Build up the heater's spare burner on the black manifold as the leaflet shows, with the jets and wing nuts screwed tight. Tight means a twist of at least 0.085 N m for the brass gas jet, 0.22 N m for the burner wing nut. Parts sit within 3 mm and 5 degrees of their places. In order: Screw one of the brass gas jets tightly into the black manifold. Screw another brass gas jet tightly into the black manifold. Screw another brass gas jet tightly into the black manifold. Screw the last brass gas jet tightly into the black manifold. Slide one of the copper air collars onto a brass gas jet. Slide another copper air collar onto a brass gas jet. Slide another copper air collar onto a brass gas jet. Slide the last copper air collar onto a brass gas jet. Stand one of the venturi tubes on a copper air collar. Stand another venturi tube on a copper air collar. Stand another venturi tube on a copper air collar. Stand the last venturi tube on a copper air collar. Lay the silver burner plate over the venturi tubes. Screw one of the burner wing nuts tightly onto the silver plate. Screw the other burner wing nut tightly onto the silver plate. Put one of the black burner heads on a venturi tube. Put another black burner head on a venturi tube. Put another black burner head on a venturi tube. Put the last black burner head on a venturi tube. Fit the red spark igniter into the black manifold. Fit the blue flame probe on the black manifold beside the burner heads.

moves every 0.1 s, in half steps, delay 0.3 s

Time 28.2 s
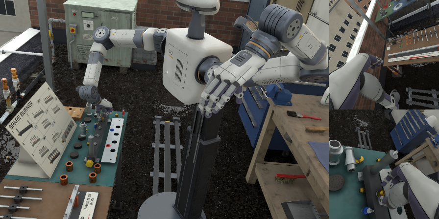C531 R434728592500600500563500578013t511526625i515563625m506544575r490540566l478539560e430629630 L544585401500600500587500550096t515512623i521394624m504394625r487393622l472396602e623574456

R555498481
R539498513
R496500544t499500500
R460502549
R457502523
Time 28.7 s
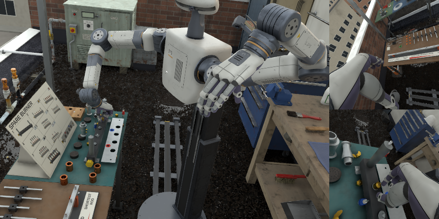C531 R438728586500600500563500578008t516531624i515564625m506544575r490540566l478539560e429629625 L543585401500600500587500550096t515512623i521394624m504394625r487393622l472396602e623574456

R474504497t512504500
R499504481t509506499
R513502482t503502500
R513500489t499500500
hold
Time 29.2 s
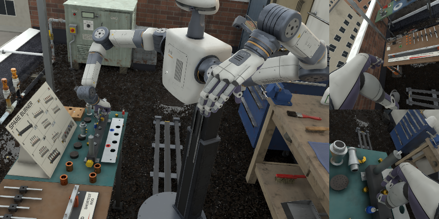C531 R433729591500600500563500578009t515530624i515563625m506544575r490540566l478539560e430629629 L543585402500600500587500550096t515512623i521394624m504394625r487393622l472396602e623574456

hold
hold
hold
hold
Rt500504500i500496500
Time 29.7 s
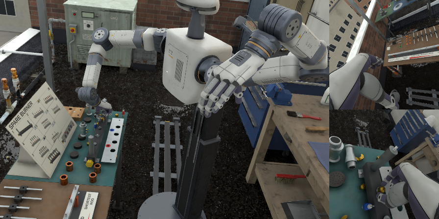C531 R435729589500600500563500578008t515530624i515563625m506544575r490540566l478539560e430629628 L543585402500600500587500550096t515512623i521394624m504394625r487393622l472396602e623574456

hold
Rt500504500i501495500
R500500500t500503499i501496499
Rt501511496i502489496m500500497r500500498l501500498
Rt502518494i503483493r500500497
